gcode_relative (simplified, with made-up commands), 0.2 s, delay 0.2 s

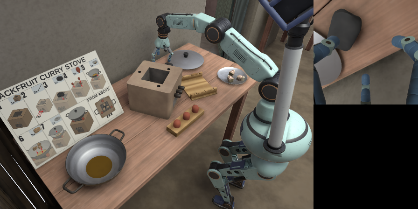R 652 -134 89, 8 2 -100, 97 22 8, 99, tips 0 -57 146, 50 29 147, -50 29 146. Base. Camera 13 1025 899, 37 -64 -68, -87 -50 0

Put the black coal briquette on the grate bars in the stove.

M100 (base) -0.8 0.2 0.0
